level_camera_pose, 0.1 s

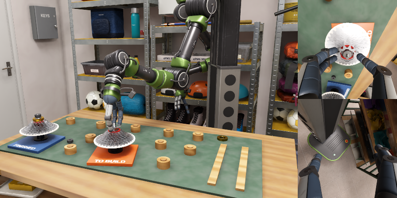R 219 508 1703, 8 82 -56, -58 -42 -70, 126, tips 0 -75 146, 12 74 147, -12 74 147. L -135 327 923, 0 100 1, -20 1 -98, 47, tips 0 32 145, 12 -32 147, -12 -32 147. Base. Camera 1352, 0 24 97, 100 2 0
R555627676508582444442458430126t500500500i500500500m500500500 L466582481500600501480501402047t500500500i500500500m500500500 B500500500

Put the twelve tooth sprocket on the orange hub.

L466583481500600501481501402032t500495499i500504499m500504499
